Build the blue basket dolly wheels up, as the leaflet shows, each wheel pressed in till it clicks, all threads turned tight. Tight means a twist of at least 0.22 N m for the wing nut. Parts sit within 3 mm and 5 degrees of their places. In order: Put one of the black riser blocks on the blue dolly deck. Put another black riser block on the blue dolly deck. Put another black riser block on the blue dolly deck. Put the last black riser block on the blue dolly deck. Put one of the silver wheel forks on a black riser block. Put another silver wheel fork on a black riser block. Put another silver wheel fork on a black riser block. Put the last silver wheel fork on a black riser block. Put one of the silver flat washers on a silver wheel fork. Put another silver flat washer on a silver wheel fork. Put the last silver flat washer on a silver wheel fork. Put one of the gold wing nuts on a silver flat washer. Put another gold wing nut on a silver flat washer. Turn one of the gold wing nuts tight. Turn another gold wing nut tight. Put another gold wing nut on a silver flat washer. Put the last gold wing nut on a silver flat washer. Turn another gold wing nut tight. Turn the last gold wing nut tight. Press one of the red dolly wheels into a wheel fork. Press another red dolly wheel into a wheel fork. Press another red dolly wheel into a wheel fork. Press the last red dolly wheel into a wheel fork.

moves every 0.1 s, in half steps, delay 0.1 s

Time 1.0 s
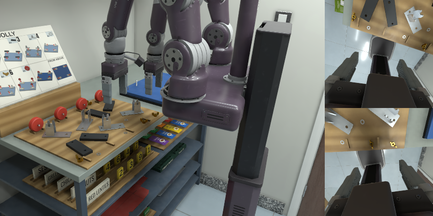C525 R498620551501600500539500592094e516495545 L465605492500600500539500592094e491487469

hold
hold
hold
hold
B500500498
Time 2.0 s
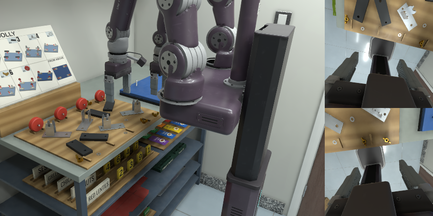C525 R507620555501600500548500587094e525495547 L468605500500600500549500587094e492487474

B499501485
hold
hold
hold
hold
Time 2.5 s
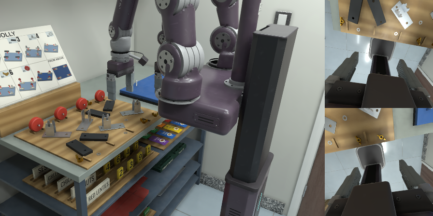C525 R509620556501600500551500586094e526495548 L468605502500600500551500586094e491487476

hold
hold
hold
hold
R486502500 L489510494500502500497
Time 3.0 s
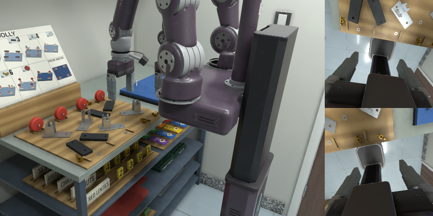C525 R509620556501600500551500586094e526495548 L468605502500600500551500586094e492487476

R467508501500498500494 L473522490500504500491
R441514503500496500500 L453540484500506500500
R418518503500496500495 L436556479500508500493
R405522504501496501500 L425562476501510501500
R404522505500494503495 L424564474500510503493
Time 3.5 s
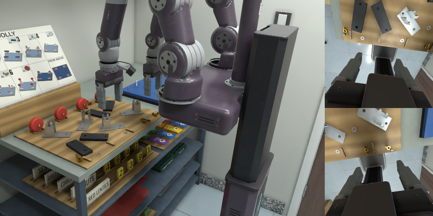C525 R491624558501600500548499588083e516502548 L454617498501600500557499582078e477497479

R405522504500494503500 L427564474500510503500
R407522505500494503495 L427562474500510503494
R407522505 L427562474500510503500
R404522505501496501495 L432558477500510503497
R404522505501494501500 L448544481499508501500
